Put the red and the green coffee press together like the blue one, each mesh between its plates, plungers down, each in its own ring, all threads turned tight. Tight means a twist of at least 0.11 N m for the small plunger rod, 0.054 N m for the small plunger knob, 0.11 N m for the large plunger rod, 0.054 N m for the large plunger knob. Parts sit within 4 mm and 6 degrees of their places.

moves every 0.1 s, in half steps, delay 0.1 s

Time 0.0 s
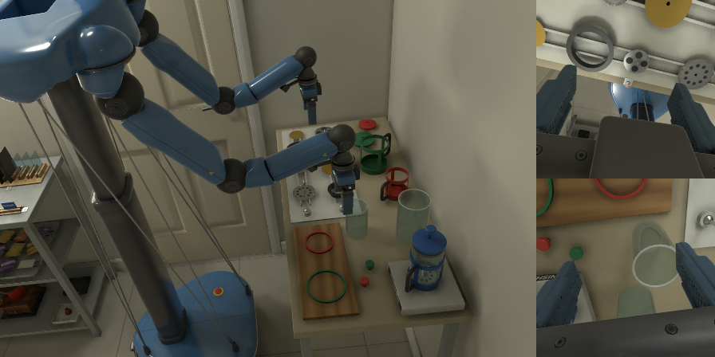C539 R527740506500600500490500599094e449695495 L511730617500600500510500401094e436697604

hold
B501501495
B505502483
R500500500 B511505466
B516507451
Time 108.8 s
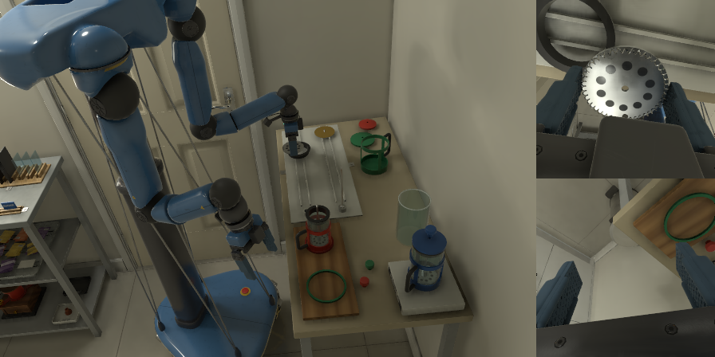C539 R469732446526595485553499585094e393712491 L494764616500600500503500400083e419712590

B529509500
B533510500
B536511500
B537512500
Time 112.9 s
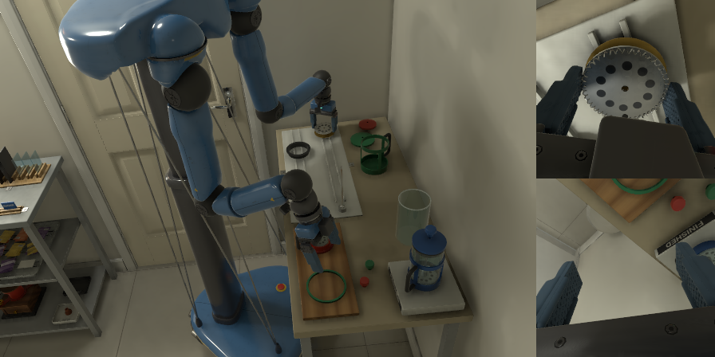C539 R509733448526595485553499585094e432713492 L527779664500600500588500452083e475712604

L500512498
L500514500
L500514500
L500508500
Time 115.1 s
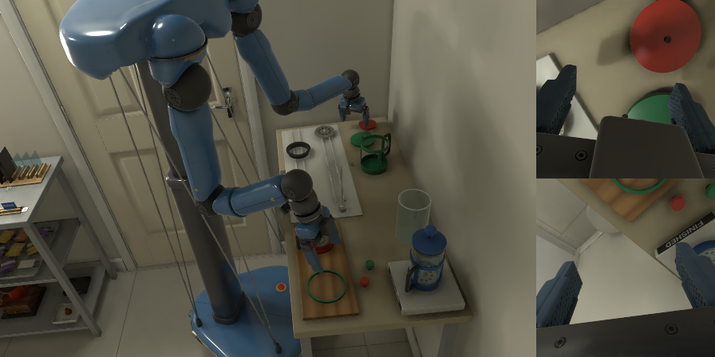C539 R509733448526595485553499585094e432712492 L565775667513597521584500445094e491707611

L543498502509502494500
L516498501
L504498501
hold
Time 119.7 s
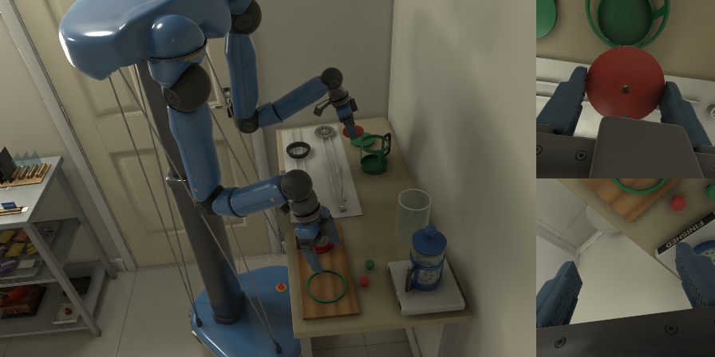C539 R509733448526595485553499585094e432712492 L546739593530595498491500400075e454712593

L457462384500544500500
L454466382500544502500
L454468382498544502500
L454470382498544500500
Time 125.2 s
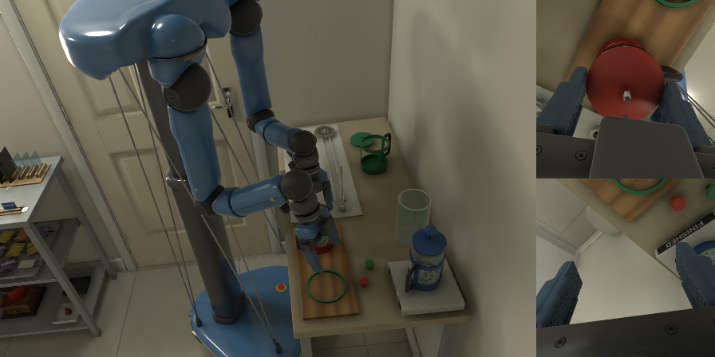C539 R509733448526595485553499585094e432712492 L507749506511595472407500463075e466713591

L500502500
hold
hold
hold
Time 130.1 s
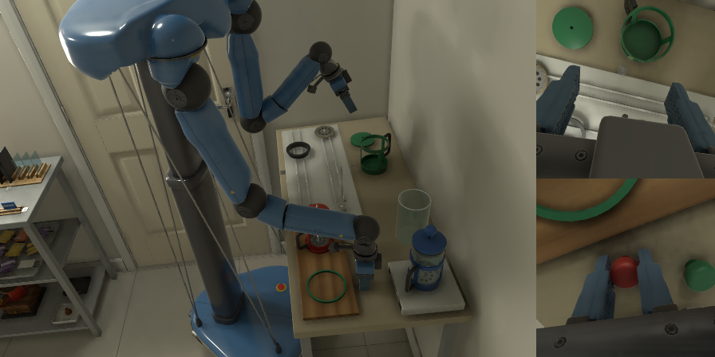C539 R536785463500600500515500599026e461709483 L547717608541591507510503401088e461712593

R498474500
R501450504
R506444519500494500500
R512448543500488500500
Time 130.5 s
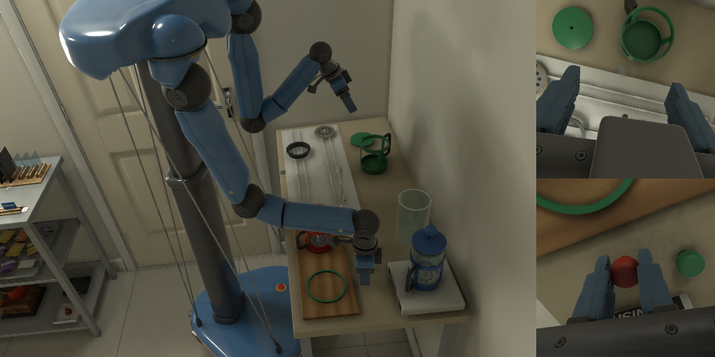C539 R536776465500600500513500599026e459710484 L547717608541591507510503401088e461712593

R521446569500482500500
R526444589500478500500
R528442599500476500500
R528442601500476502500
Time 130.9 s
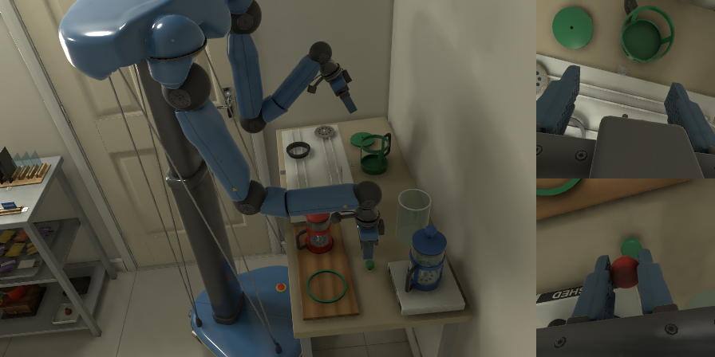C539 R541764483501600499498501600026e461709488 L547717608541591507510503401088e461712593

R530442598502476502500
R530442598502476500500
R528442601502476500500
R528442601500476500500
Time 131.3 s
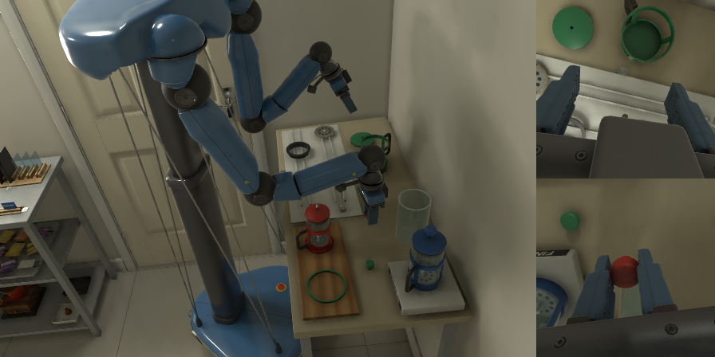C539 R548751505500600500479500598026e470706494 L547717608541591507510503401088e461712593

R531444602500476500500
R531446602502476500500
R529448603502476500500
R529450603500476500500
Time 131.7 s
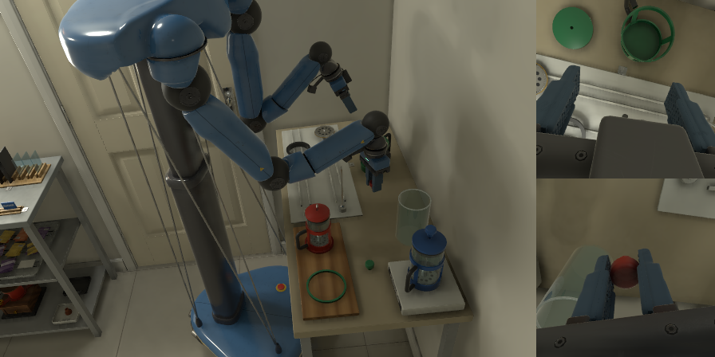C539 R554739528500600500461500592026e480700504 L547717608541591507510503401088e460712593

R528456599500476500500
R527462593502478500500
R521472573502482500500
R516482552500488500500
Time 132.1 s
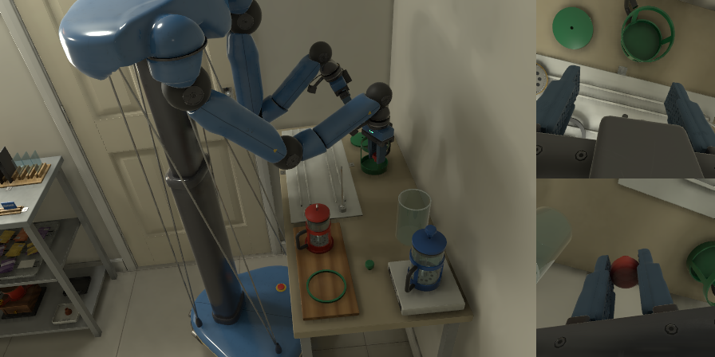C539 R560731548500600500447500585026e490691515 L547717608541591507510503401088e460712593

R507492527500494500500
hold
hold
hold
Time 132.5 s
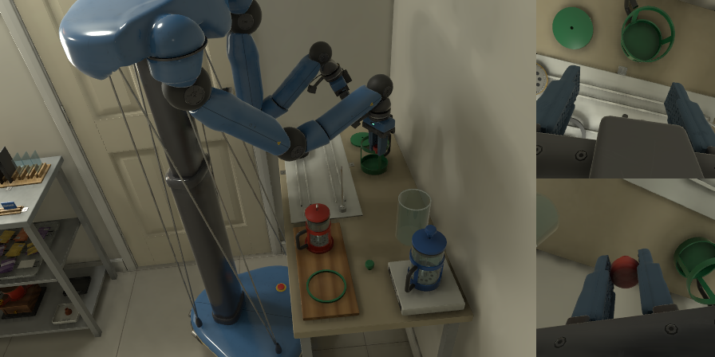C539 R561730551500600500444500583026e491689517 L547717608541591507510503401088e460712593

hold
hold
B498499497
B490494490
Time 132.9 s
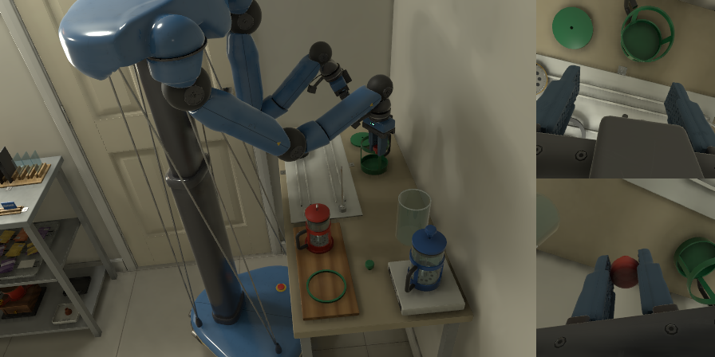C539 R561730551500600500445500583026e491689516 L547717608541591507510503401088e460712592

B479488479
B469482469
B461477461
B455474456
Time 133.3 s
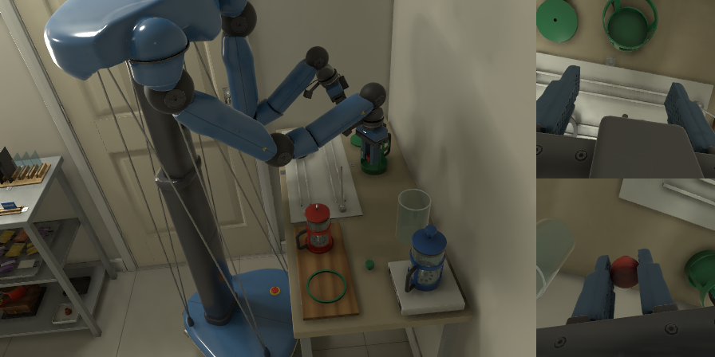C539 R551731539499600500451500587026e480689511 L541718597541591504503503400088e454713589

B452473453
B453474453
R504500505 B457476455
B462479461
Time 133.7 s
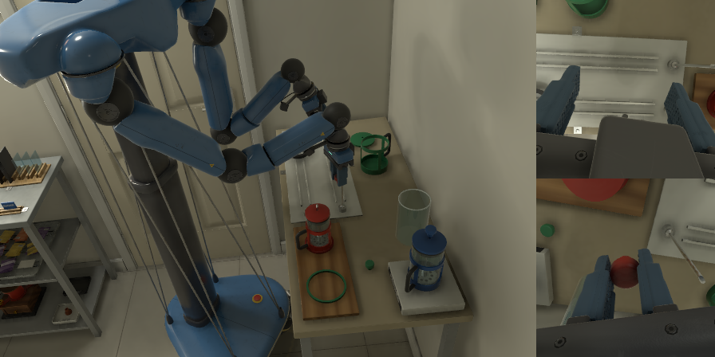C539 R519730514500600500465500594026e444689497 L519716573542591498487504401088e432712578

B470483468
B479488478
B490494489
hold
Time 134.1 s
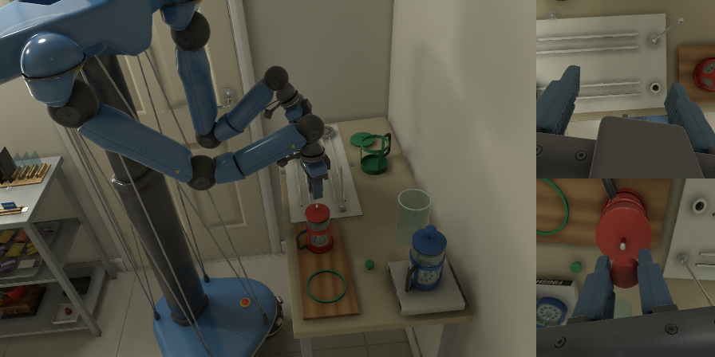C539 R505729506501600500472500596026e429689494 L509716564542591495480504402088e423712576

hold
hold
hold
hold
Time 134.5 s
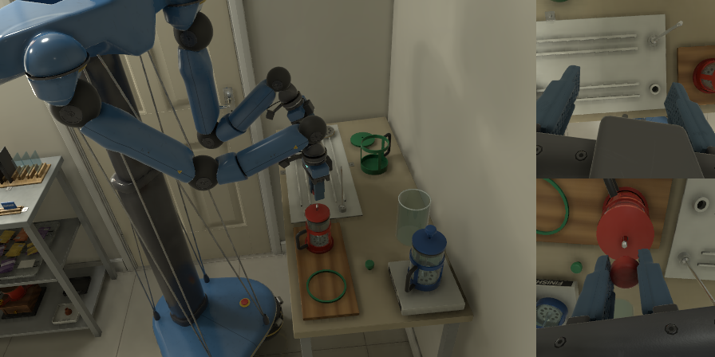C539 R508731506499600500472500596026e430689494 L512718564541591494480503402088e424713575

hold
hold
hold
hold
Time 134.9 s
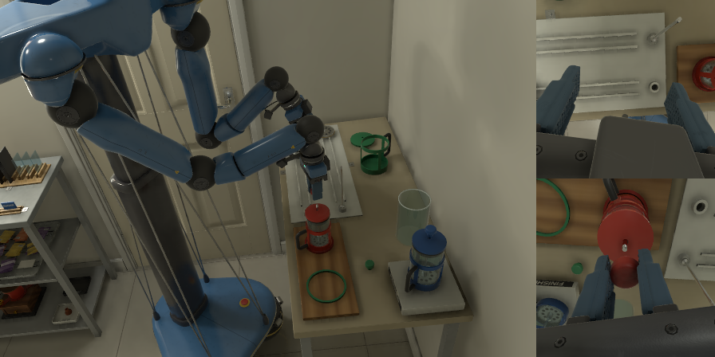C539 R506730506500600500472500596026e430689494 L510717564542591494480503402088e424712575

R504504500
R503514501
R501524502
R498518501
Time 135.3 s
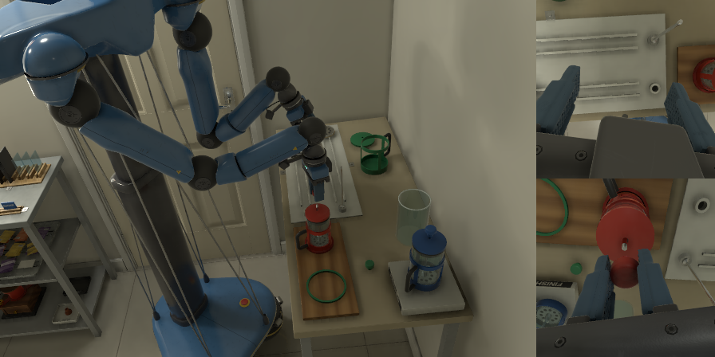C539 R508733506500600500472500596026e430689494 L511717564541591494480503402088e424713575

hold
hold
hold
R501512497
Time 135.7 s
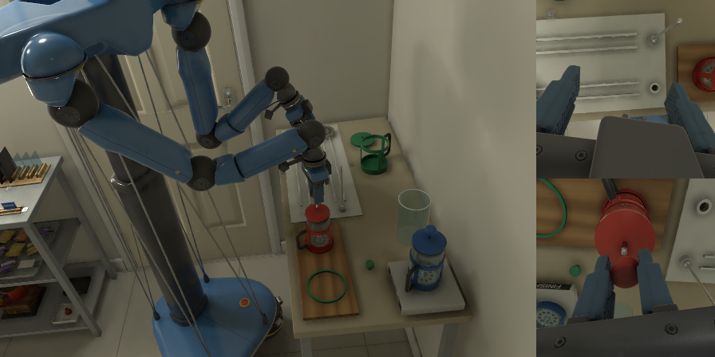C539 R507734506500600500472500596026e430690494 L511717564542591494480503402088e424712575

R501522497
R499520498
R499512498
R499508498
